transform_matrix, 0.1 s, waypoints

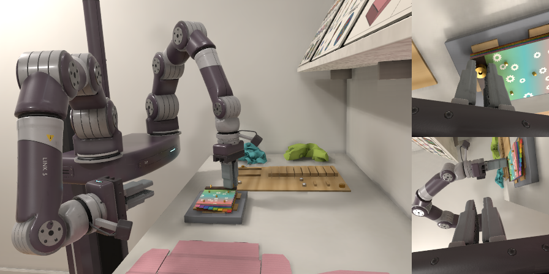R 291 -334 147, 26 97 2, 0 2 -100, 12. L 375 -6 62, 0 1 -100, -30 -95 0, 16. Base. Camera 658 -898 356, -36 92 -16, 93 36 -6
right matrix: 0.966 0.002 0.257 0.291 -0.257 0.016 0.966 -0.334 -0.002 -1.000 0.016 0.147; gripper: 0.012
left matrix: 0.954 -0.300 -0.003 0.375 -0.300 -0.954 0.006 -0.006 -0.004 -0.005 -1.000 0.062; gripper: 0.016
base: 0.000 0.000 0.000

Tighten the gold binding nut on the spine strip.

right matrix: 0.966 0.003 0.257 0.290 -0.257 0.008 0.966 -0.334 0.000 -1.000 0.009 0.147
left matrix: 0.956 -0.294 -0.004 0.375 -0.294 -0.956 0.005 -0.006 -0.006 -0.003 -1.000 0.062; gripper: 0.031
base: 0.000 0.000 -0.001
